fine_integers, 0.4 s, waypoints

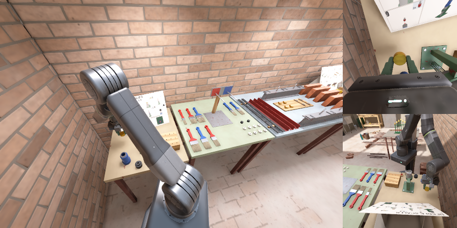R 370 468 117, 4 2 -100, 42 -91 0, 35. Base. Camera -86 19 768, 74 14 -66, 19 -98 0
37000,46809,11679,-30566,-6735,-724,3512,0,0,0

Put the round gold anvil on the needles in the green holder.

36221,36051,21806,-30420,-6713,-1869,2533,-14,-17,0
